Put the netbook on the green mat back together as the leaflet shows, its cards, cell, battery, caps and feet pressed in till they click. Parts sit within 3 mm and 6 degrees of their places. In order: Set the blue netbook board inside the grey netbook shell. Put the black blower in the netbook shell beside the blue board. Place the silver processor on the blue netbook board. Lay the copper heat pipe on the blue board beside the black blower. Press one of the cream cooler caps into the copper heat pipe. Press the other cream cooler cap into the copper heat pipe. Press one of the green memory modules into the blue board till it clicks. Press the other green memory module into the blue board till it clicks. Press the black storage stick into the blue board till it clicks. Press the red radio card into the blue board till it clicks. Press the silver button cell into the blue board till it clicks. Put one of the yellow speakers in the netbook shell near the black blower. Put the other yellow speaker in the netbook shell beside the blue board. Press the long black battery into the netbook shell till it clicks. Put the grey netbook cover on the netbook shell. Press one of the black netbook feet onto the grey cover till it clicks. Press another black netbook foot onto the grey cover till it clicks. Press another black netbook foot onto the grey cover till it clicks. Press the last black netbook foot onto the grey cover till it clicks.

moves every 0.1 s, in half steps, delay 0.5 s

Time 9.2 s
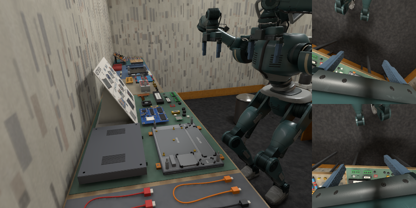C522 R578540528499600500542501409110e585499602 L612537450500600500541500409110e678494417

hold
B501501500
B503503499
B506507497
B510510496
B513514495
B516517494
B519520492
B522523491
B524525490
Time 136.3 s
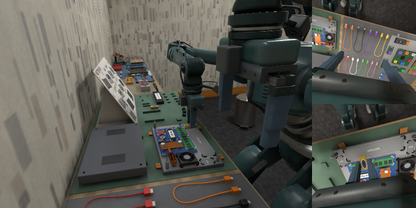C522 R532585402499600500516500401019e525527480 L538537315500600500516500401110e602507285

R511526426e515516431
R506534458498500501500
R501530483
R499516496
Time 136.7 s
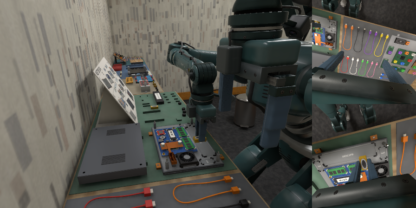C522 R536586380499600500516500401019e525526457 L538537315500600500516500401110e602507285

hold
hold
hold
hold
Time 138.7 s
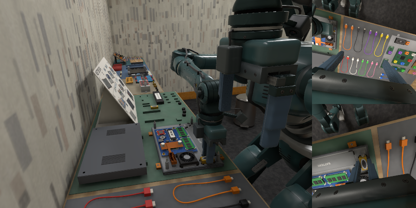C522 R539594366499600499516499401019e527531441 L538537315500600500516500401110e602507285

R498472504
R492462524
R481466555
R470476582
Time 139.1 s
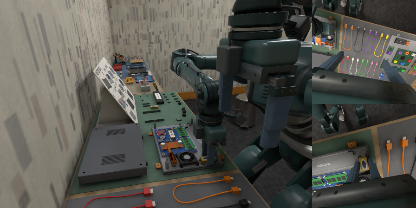C522 R539595366499600499516499401026e527532441 L538537315500600500516500401110e602507285

R464488595e486488595
R465496599e492492601
R462500603e498494604
R464502602
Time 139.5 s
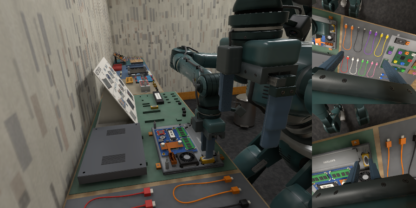C522 R537589370499600499516499401026e527529443 L538537315500600500516500401110e602507285

R463500601502502499500
R465500599
R464500602
R464500602
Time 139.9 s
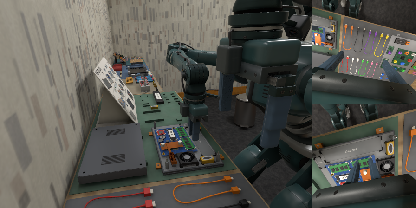C522 R530587389498600498516499401026e524527463 L538537315500600500516500401110e602507285

R463500601
R463500601500502500500e542504587
R463500601e546504582
R463500601e547506572
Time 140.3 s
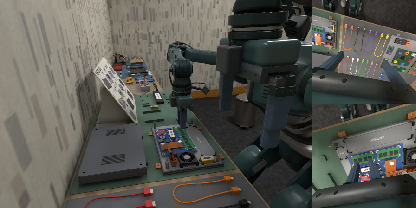C522 R522587411499600499516499401026e526528484 L538537315500600500516500401110e602507285

R463500598e548510567
R463500601e548510559
R463500601e548506552
R462500599
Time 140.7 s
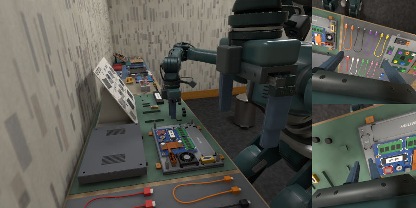C522 R514587432498600499515499401026e533530503 L538537315500600500516500401110e602507285

R462500599
R463502598500502500500
R464506595
R470514579
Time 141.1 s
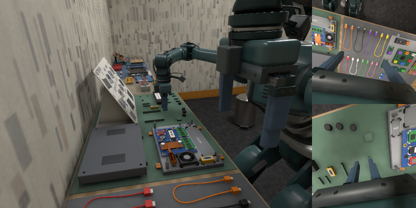C522 R506587453498600499515499401026e544532518 L538537315500600500516500401110e602507285

R480524554
R490524528
R495514510
hold
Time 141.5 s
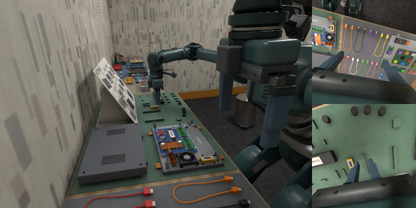C522 R498587474498600499514499401026e553534526 L538537315500600500516500401110e602507285

hold
hold
R500508500500500500506
R500516500
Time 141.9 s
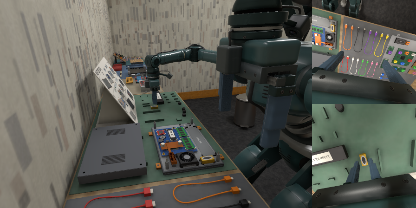C522 R494591484498600499514500401026e556536529 L538537315500600500516500401110e602507285

R500522500
R500524500
R500522500
R499514498
hold
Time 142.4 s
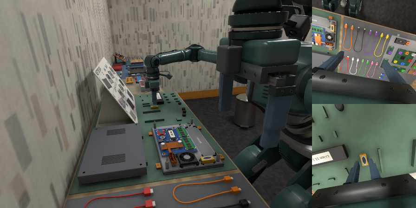C522 R494592484498600499514500401028e556536529 L538537315500600500516500401110e602507285

R500504500
hold
hold
R500498500500500500484
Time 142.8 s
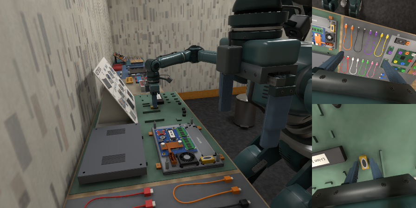C522 R494597484498600500514500401032e556537529 L538537315500600500516500401110e602507285

hold
hold
hold
R502498499
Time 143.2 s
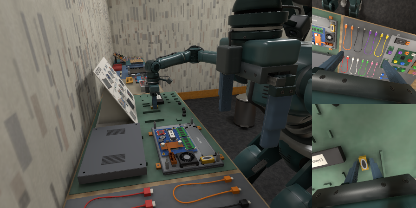C522 R494598484498600500514500401032e556538529 L538537315500600500516500401110e602507285

R502480499500500500496
R505460492e503482501
R518448469
R532446443500498500500
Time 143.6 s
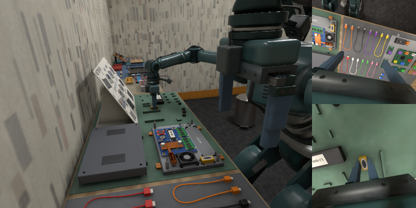C522 R494597484498600500514500401019e556538529 L538537315500600500516500401110e602507285

R544462421
R552480411
R557492404
R558498402
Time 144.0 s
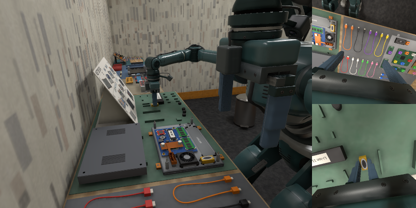C522 R495592483498600499514500401019e556536529 L538537315500600500516500401110e602507285

R558502402499498498500e459486462
R555502405e455482453
R555502402
R555504405
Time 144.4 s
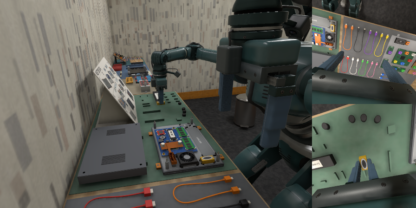C522 R504585466498600499515500401019e553533527 L538537315500600500516500401110e602507285

R554510410500498500500
R545520423
R529532450
R516536473
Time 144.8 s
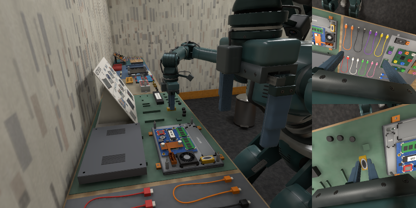C522 R516585446498600499515499401019e545531519 L538537315500600500516500401110e602506285

R506524491
hold
hold
hold
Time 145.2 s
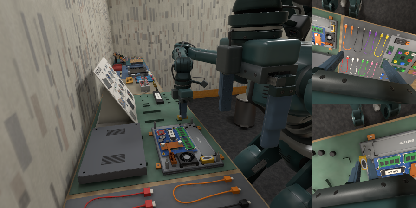C522 R527588428499600499516499401019e534530505 L538537315500600500516500401110e602507285

hold
R497502499
R496502501
R498504501
R498504501
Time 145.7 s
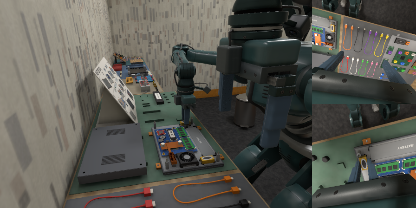C522 R528593426499600499516499401019e532532502 L538537315500600500516500401110e602507285

R500506500
R500506500
R500508500e500496500
R500508500500502500500
hold
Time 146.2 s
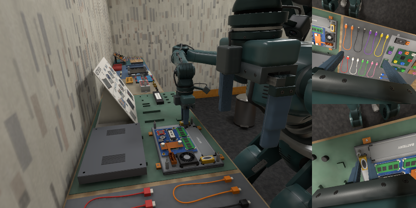C522 R528593426499600499516499401019e532532502 L538537315500600500516500401110e602507285

hold
hold
R500502500500500500511
hold
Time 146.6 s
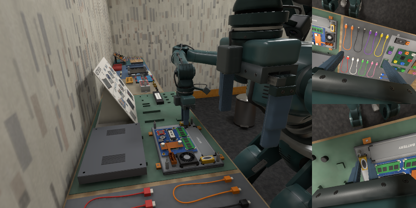C522 R528594426498600499516499401019e532532502 L538537315500600500516500401110e602507285

hold
hold
R498496501
R498482504
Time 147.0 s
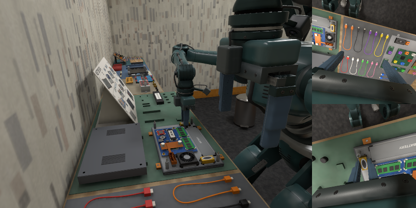C522 R528594426498600499516499401019e532532502 L538537315500600500516500401110e602507285

R497466507
R499472506
hold
hold
hold
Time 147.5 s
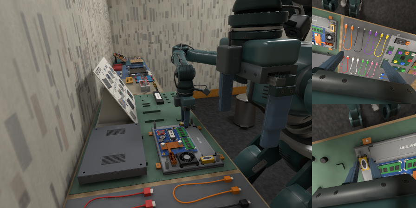C522 R528594426499600499516499401030e532532502 L538537315500600500516500401110e602507285

R497490509500496500524 L500500500500456500480e505490504
R492480524500490500500 L500500500500410500500
R483482551500482500500 L500498500500388500500
R479494574500472500500 L500500500500388500500e508486505
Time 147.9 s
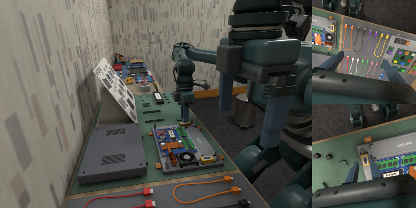C522 R528590427498600499516499401030e533530503 L538537315500600500516500401110e602507285

R476500585500464500500 L500500500500386500500
R476500585500462500500 L500500500500388500500
R476500577502462499500 L500500500500386500500e507486507
R478500572502462499500 L500500500500386500500e505492504
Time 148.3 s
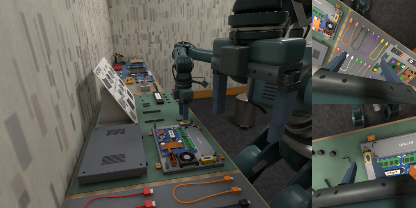C522 R526587431498600499520499402047e535529505 L538537315500600500554500416091e603505285

R478500569500460500500 L500498500500388500500
R478500569500460500500 L499500498500388500500
R479502566500462500500 L500500500500388500500e499504498
R480500565501462502500 L500500500500386500500
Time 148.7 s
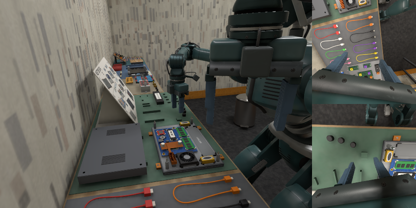C522 R521587448498600498544499410054e545532519 L538537315500600500598500481090e604503286

R479500564501462502500 L500502500500386500500
R479500564500460500500 L500500500500386500500e500500500
R479500564500462500500 L500500500500386500500
R480500565500462500500 L500500500500386500500e498504497
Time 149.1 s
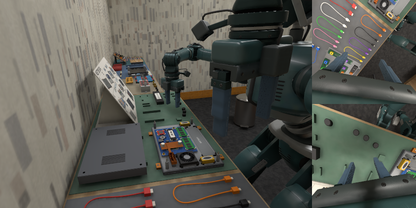C522 R517587463499600499567500426054e554534528 L538536315500600500582500558090e605501287

R480500565500462500500 L500500500500386500500
R479500566501462502500 L500500500500396500500
R479500566501462502500 L500500500500434500500
R479500571500462500500 L500500500500474500500
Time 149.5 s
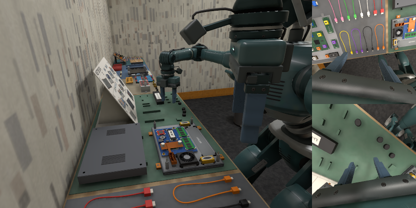C522 R512587476499600498585500447054e562536533 L538537316500600500514500599090e605502287

R477500575500460500500
R475500578501460502500
R472502585501462502500
R473504587500466500500
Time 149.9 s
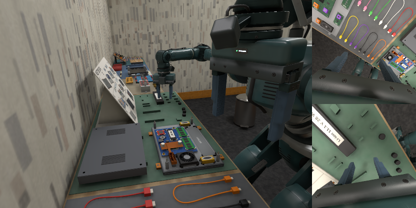C522 R508587490498600499596501471054e568537536 L538537315500600500442500581090e605502287

R478512569500476500500
R486518548501484502500
R492514524
hold
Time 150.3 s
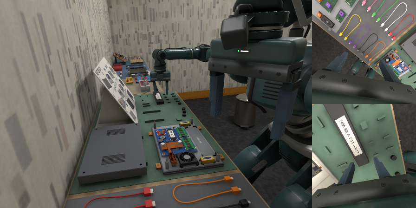C522 R503587506499600499600501499054e572538538 L538537315500600500438500578090e605501287

hold
R499500498
R499502498
R499510498
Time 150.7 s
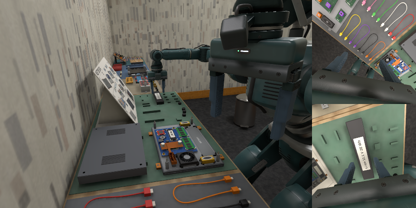C522 R499589520499600499599502515054e573539538 L538537315500600500438500578090e605501287

R501520497
R499524498
R500524500
R500520500
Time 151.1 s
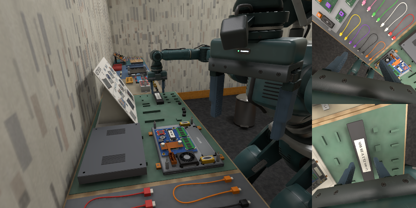C522 R499590520498600499599502515054e573539538 L538537315500600500438500578090e605501287

R500516500
R500508500
hold
hold
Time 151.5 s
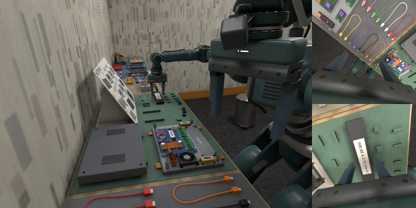C522 R499594520498600499599502515054e573539538 L538537315500600500438500578090e605501287

R500500500500500500460
R500500500500500500460
R500500500500500500460
R500500500500500500460
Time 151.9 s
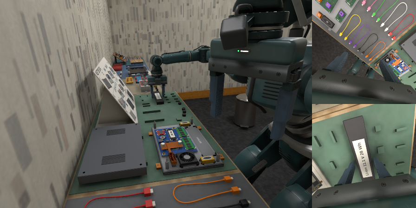C522 R498596520498600499599502515054e573540538 L538537315500600500438500578090e605501287

R500496500500500500490
R500478500500500500490
R499456496500500500490
R506436480e499484498 Le498500501
R512428456
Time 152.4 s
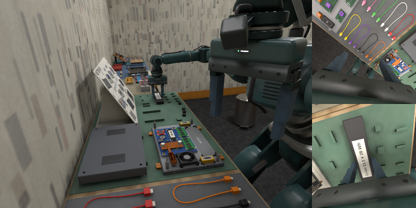C522 R499596520498600499599502515042e573540538 L538537315500600500438500578090e605501287

R521440429
R529462409
R533482397
R534494392
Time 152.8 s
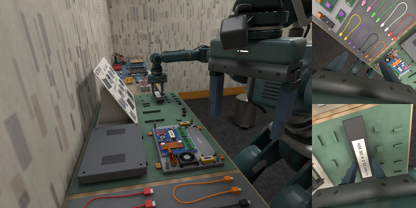C522 R499592519499600499599502515041e573539538 L538537315500600500438500578090e605501287

R533500393
R534500392
R534498394e455486475
R533498393e449480469
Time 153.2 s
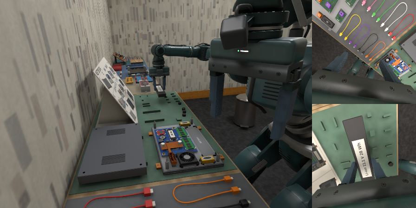C522 R503581506498600500599502515041e572537538 L538537315500600500438500578090e605501287

R533500393e444478462
R532500396
R534498394500498500500
R533498393
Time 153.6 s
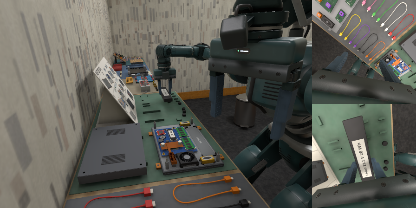C522 R510580484498600499599502515041e566535535 L538537315500600500438500578090e605501287

R533500393
R533500393
R531500394500500500500
R532498396e443480408
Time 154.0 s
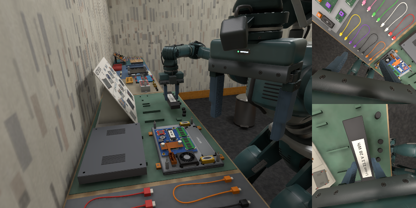C522 R517580461499600499599502515041e554531528 L538537315500600500438500578090e605502287

R532498396e450478401
R533498393e456482395
R529504395e465488394
R531510397e472494392
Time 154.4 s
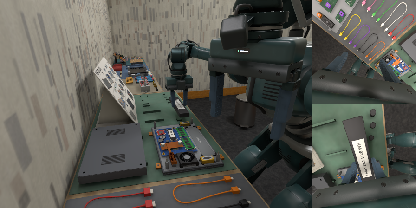C522 R524580438499600499599501516041e540528513 L538537315500600500438500578090e605502287

R527524409e480504403
R522538424e485516419
R512546456e491522453
R505544485e495522482
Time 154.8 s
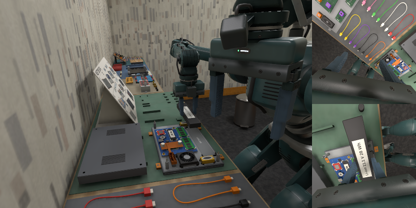C522 R531580416499600499599501516041e529524492 L538537315500600500438500578090e605501287

R500528500
hold
hold
hold
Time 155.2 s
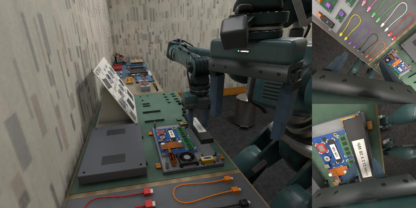C522 R537585397499600499599501516041e524525472 L538537315500600500438500578090e605501287

R500502500498498501500
R502506499
R503506501
R500506500
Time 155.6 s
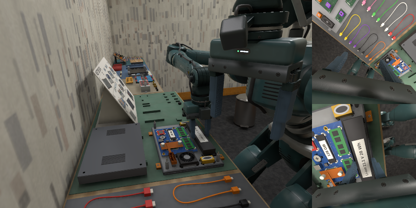C522 R538591395499600499599501516041e524528469 L538537315500600500438500578090e605501287

R500508500
R500512500
R500516500
R500524500 L500500500
R500530500
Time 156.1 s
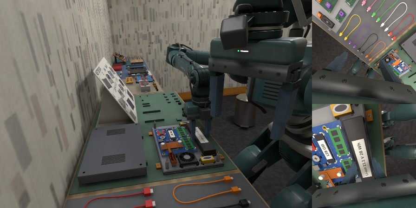C522 R538592395499600498599502517041e524529469 L538537315500600500438500578090e605501287

R500536500
R500538500
R500534500499500498500
R500520500
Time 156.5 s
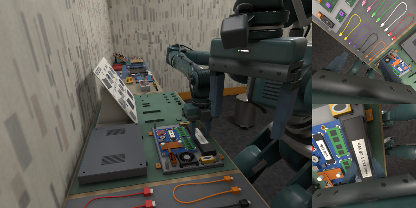C522 R538593395499600498599501517041e524529469 L538536315500600500438500578090e605501287

R500506500
R500502500
hold
hold
